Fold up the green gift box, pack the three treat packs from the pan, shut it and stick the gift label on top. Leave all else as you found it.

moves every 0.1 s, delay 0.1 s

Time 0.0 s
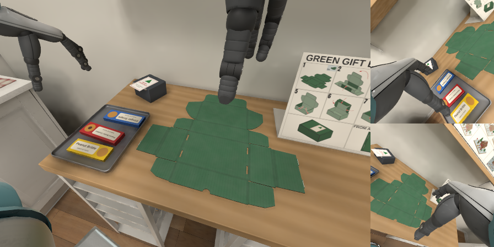C543 R519520295500600500549500587096t515488623i521606624m504606625e572480240 L431545341500600500451500413096t515512623i521394624m504394625e379546287 E529543

hold
E489504
E464515
E433527
E410536
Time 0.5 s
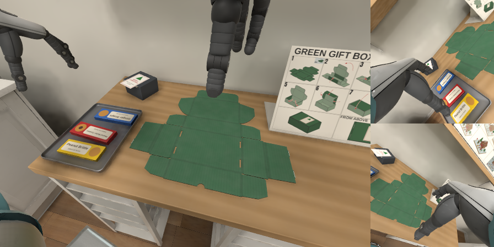C546 R511519297500600500537500593096t515488623i521606624m504606625e571479249 L418544331500600500463500407096t515512623i521394624m504394625e373545271 E521546

E406538
E424531
hold
hold
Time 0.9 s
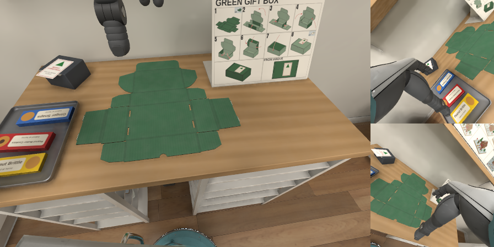C554 R488517298500600500503500600096t515488623i521606624m504606625e560476273 L389541297500600500497500400096t515512623i521394624m504394625e367542225 E501554

hold
hold
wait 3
R500498500 L500498500
R500492499e498500507 L500492499e500499506
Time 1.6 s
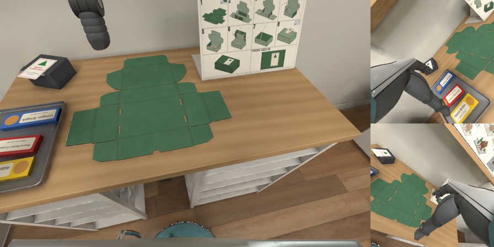C554 R486516297500600500500500600096t515488623i521606624m504606625e559476275 L387541295500600500500500400096t515512623i521394624m504394625e367542223 E500554

R500484498e497496511 L500484498e499494509
R500477498501500500500e497490509 L500477499501500500500e499486509
R500474499e496487505 L500473499e500481508
R500474500e497486503 L500474500e500479508
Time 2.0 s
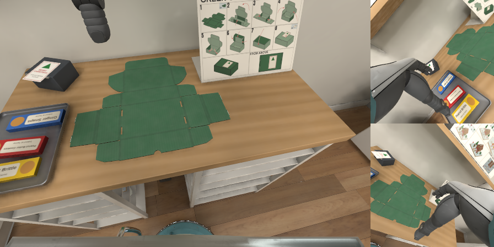C554 R486515299500600501500499600096t515488623i521606624m504606625e558480281 L387540297500600501500501400096t515512623i521394624m504394625e367544229 E500554

R500478501e498486503 L500478501e500480505
R500481501e498486503 L500481501e500482503
R500487502499500500500e499488504 L500486501e501486503
R500494502e499495505 L500494502499500500500e501495505
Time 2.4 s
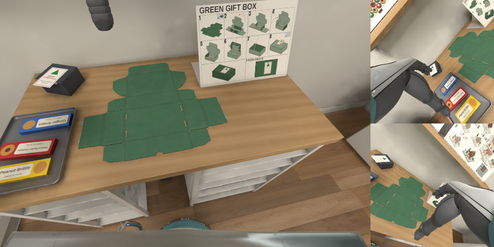C554 R486515303500600501500499600096t515488623i521606624m504606625e557483285 L387540300500600501500501400096t515512623i521394624m504394625e367546234 E500554

Re499501503
hold
hold
R500499499
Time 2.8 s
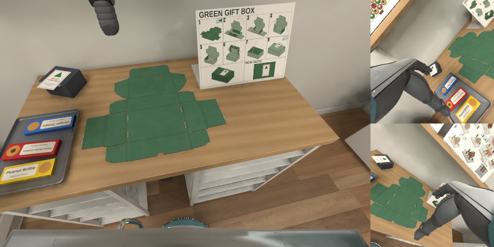C554 R486517304500600500500500600096t515488623i521606624m504606625e557485286 L387541301500600500500500400096t515512623i521394624m504394625e368548236 E500554

hold
L500500500 B501500505
B504502519
B508504536
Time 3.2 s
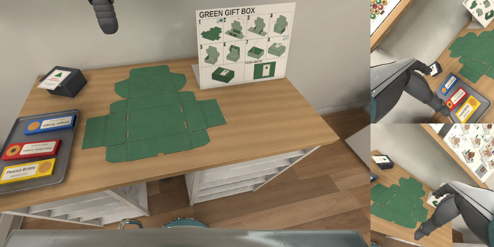C554 R486517304500600500500500600096t515488623i521606624m504606625e556485288 L387541301500600500500500400096t515512623i521394624m504394625e367548235 E500554

B512505549
B513505554
B511505549
B508504536
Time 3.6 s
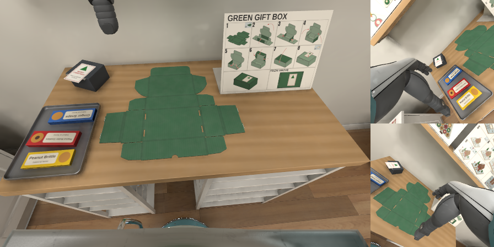C554 R486517304500600500500500600096t515488623i521606624m504606625e556485288 L387541301500600500500500400096t515512623i521394624m504394625e367548234 E500554

B504502519
hold
hold
hold
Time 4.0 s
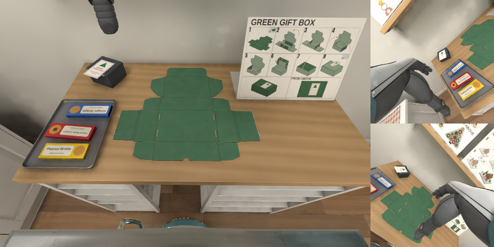C554 R486517304500600500500500600096t515488623i521606624m504606625e557485286 L387541301500600500500500400096t515512623i521394624m504394625e368548236 E500554

hold
hold
hold
hold
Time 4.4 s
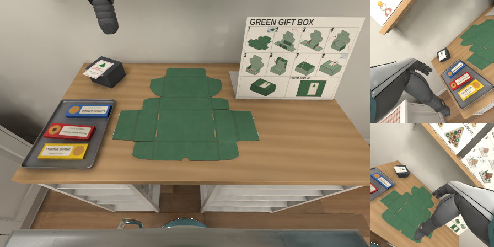C554 R486517304500600500500500600096t515488623i521606624m504606625e557485287 L387541301500600500500500400096t515512623i521394624m504394625e368548236 E500554

hold
Ri499500500m500490500
Ri497500500m500466493
Ri495500500m501446471
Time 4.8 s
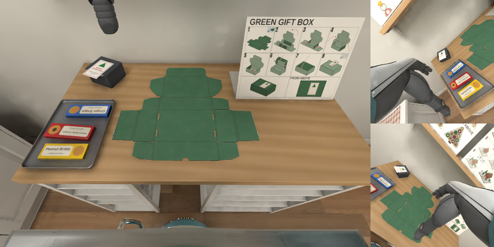C554 R486517304500600500500500600096t515488623i521606624m504599625e557485287 L387541301500600500500500400096t515512623i521394624m504394625e368548236 E500554

Ri495500500m502453457
Rm502475463
hold
Rm500498493
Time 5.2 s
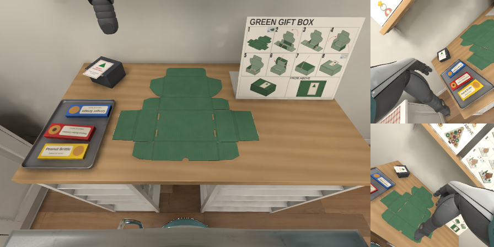C554 R486517304500600500500500600072t515488623i515605624m506544581e557485287 L387541301500600500500500400096t515512623i521394624m504394625e368548236 E500554

Rm500500495
Rm500500496
hold
hold
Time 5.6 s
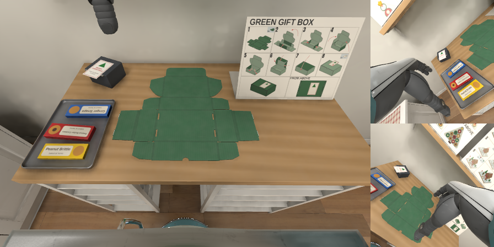C554 R486517304500600500500500600072t515488623i515605624m506544574e557485287 L387541301500600500500500400096t515512623i521394624m504394625e368548236 E500554

Lm500501500
Li498500500m500515500
Li496500500m500547485
Li495500500m501554465
Lm502539454
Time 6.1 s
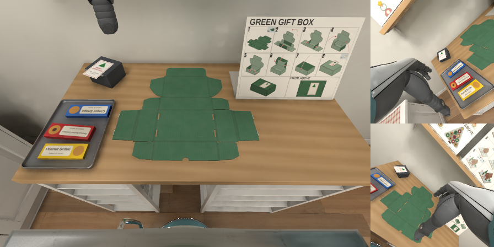C554 R486517304500600500500500600072t515488623i515605624m506544574e557485287 L387541301500600500500500400080t515512623i517394624m504440609e368548236 E500554

Li498500500m502516466
hold
Lm500502495
hold
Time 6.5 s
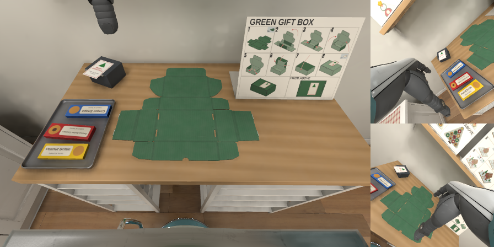C554 R486517304500600500500500600072t515488623i515605624m506544574e557485287 L387541301500600500500500400072t515512623i515395624m506457575e368548236 E500554

Lm500500499
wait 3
R498502498498499501500
R496506496495499503500
R494509493491498505500e503504504
R492511490488497506500e504504504
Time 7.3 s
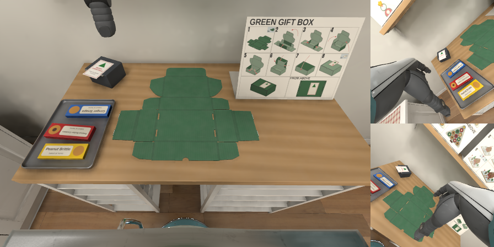C554 R485518303498600496499504600072t515488623i515605624m506544574e557486288 L387541301500600500500500400072t515512623i515394624m506456574e368548236 E500554

R489513486484497508500e505507507
R487513481480497511500e506510509
R485512477477498513500e507512510
R483509474473499515500e508514512
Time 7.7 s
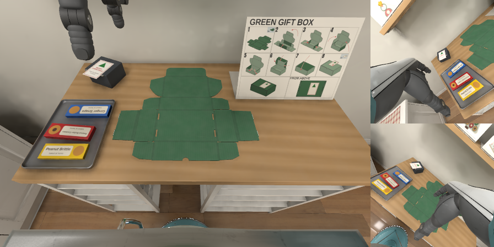C554 R480523295485594470492529595072t515488623i515605624m506544574e560490291 L387541301500600500500500400072t515512623i515394624m506456574e368548236 E500554

R482503471469500516500e509516513
R482496469465501518500e510518513
R481488469462504519500e511520513
R482478473458506519500e512523514
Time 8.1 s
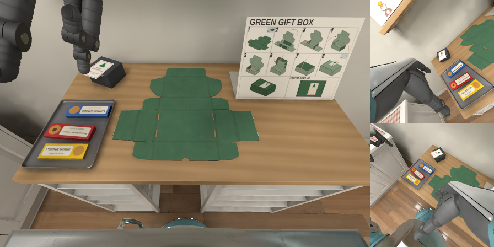C554 R471522280464564432481566573072t515488623i515605624m506544574e564497296 L387541301500600500500500400072t515512623i515394624m506456574e368548236 E500554

R483468479454509519500e512525514
R485459490451511519500e513526513
R488453505448514517500e512529513
R491450522445516515500e513531512
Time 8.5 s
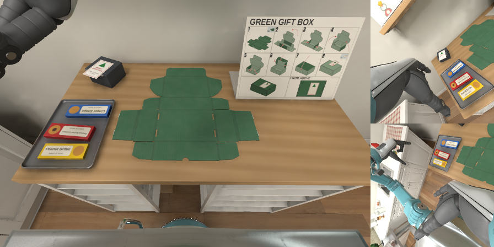C554 R463505273444498417466592521072t515488623i515605624m506544574e569508302 L387541301500600500500500400072t515512623i515394624m506456574e368548236 E500554

R494453539442518513500e514531510
R498460557439519511500e516533508
R503474574437520508500e516534507
R507492586436520504500e516535505
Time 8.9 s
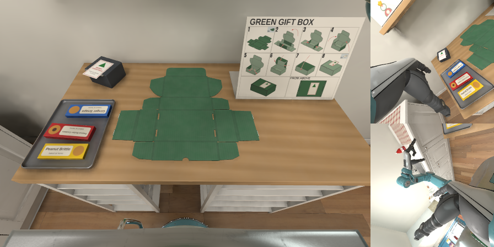C554 R461484293434433467447573458072t515488623i515605624m506544574e575521305 L387541301500600500500500400072t515512623i515394624m506456574e368548236 E500554

R511514593435519501500e513536504
R514535593434518499500e513537502
R517558587434516496500e513536500
R519577575435514494500e515534497
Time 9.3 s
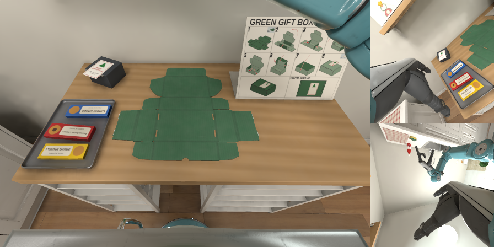C554 R465493335436442551430515430072t515488623i515605624m506544574e581536306 L387541301500600500500500400072t515512623i515394624m506456574e368548236 E500554

R521592560435513492500e514533495
R524604544436513490500e513533494
R528609531440513487500e511532493
R532603522448513485500e507530493
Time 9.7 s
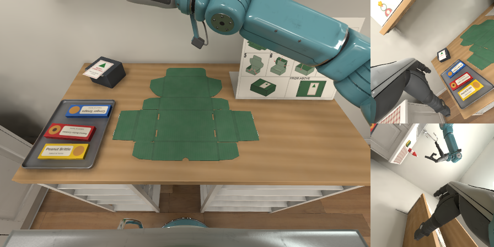C554 R475536360448519583417467455072t515488623i515605624m506544574e586550304 L387541301500600500500500400072t515512623i515394624m506456574e368548236 E500554

R535591515457512484500e504525494
R536580509464510484500e501522494
R537570503469508484500e499519495
R536562497472506485500e499517495
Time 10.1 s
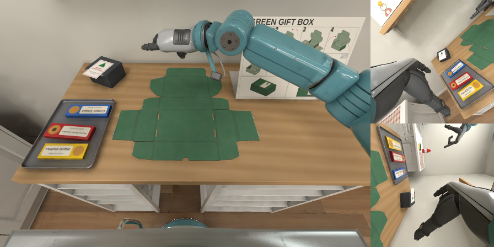C554 R491576365471574561405471490072t515488623i515605624m506544574e587560301 L387541301500600500500500400072t515512623i515394624m506456574e368548236 E500554

R533555491474505486500e498516496
R530547487476503488500e498514496
R527540484478501490500e498512496
R524533482480500492500e498510496
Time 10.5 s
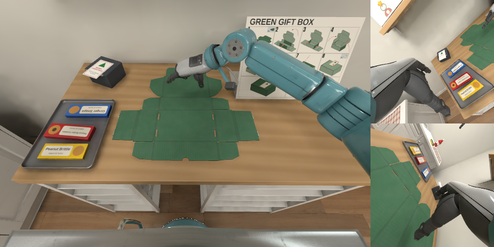C554 R506599359489595530401488503072t515488623i515605624m506544574e587566299 L387541301500600500500500400072t515512623i515394624m506456574e368548236 E500554

R520527482483500493500e498509496
R516521484486500494500e498508497
R512516487489500496500
R508511491492500497500
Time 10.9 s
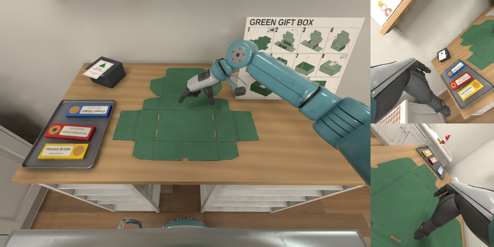C554 R514611351498600507400498505072t515488623i515605624m506544574e587570297 L387541301500600500500500400072t515512623i515394624m506456574e368548236 E500554

R505506494495499498500
R502502497497499499500
R501501500499500500500
hold
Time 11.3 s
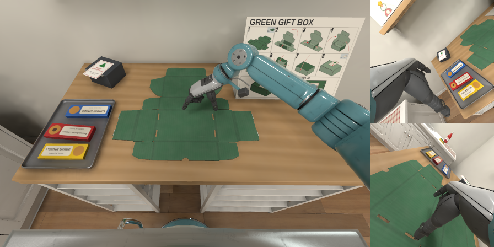C554 R516613348500600500400500504072t515488623i515605624m506544574e586570297 L387541301500600500500500400072t515512623i515394624m506456574e368548236 E500554

R500500500
hold
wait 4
L500502500
L499505501499499499500
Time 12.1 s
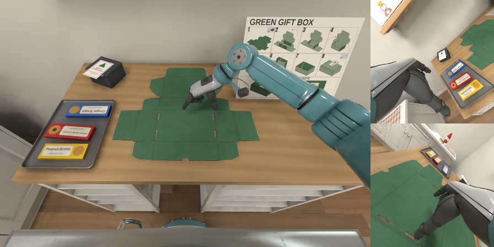C554 R516613348500600500400500504072t515488623i515605624m506544574e587570297 L387541301500600500500500400072t515512623i515394624m506456574e368548236 E500554

L499509503498497498500
L498514504497496497500e501508502
L499519505496495497500e502512504
L499523507495494496500e503514506
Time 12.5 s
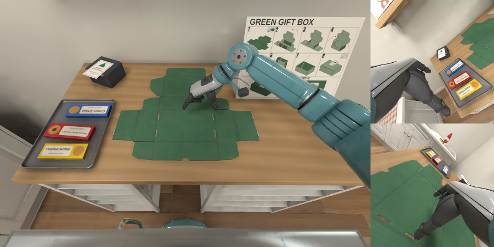C554 R516613348500600500400500504072t515488623i515605624m506544574e587570297 L387547303504600495505495400072t515512623i515394624m506456574e368551236 E500554

L501527508495493496500e504515506
L503532509494493496500e504518504
L505535510493493495500e505518506
L508538511492492495500e507522509
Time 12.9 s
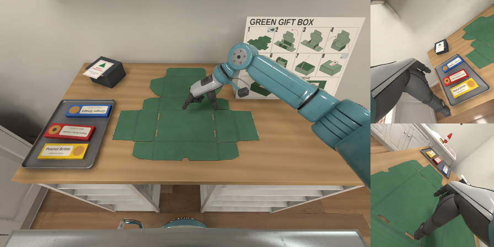C554 R516613348500600500400500504072t515488623i515605624m506544574e587570297 L388558306510599488513487402072t515512623i515394624m506456574e369556238 E500554

L513541512492492496500e509524512
L518543513492493496500e510525513
L523544513492494497500e512525515
L528544514492495497500e515525517
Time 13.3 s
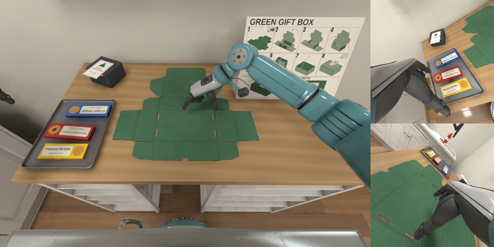C554 R516613348500600500400500504072t515488623i515605624m506544574e587570297 L396578311519595476524472407072t515512623i515394624m506456574e374568244 E500554

L534543514493496498500e517525519
L540541513493497499500e519524521
L545539513494498501500e520523523
L550536512496499502500e522520524
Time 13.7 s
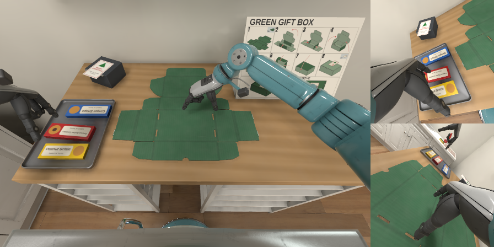C554 R516613348500600500400500504072t515488623i515605624m506544574e587570297 L410594316522592468527463411072t515512623i515394624m506456574e380576251 E500554

L554532510497500503500e524519525
L556528508499502503500e526516526
L558524507500503504500e527513526
L559520505502504505500e528510527
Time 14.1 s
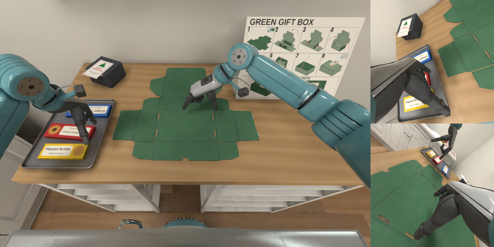C554 R516613348500600500400500504072t515488623i515605624m506544574e587570297 L436608320516592464528461412072t515512623i515394624m506456574e393586265 E500554

L559516502504505506500e528508527
L557513499506506506500e528506525
L555509497507506505500e528503524
L552506495509507505500e527500523
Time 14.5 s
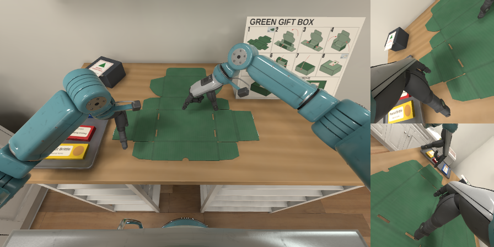C554 R516613348500600500400500504072t515488623i515605624m506544574e587570297 L460614320504595470524470408072t515512623i515394624m506456574e406588277 E500554

L548504493510507505500e527498521
L544503492510507504500e526496519
L540502492511507504500e524495518
L536501491511507503500e523495517
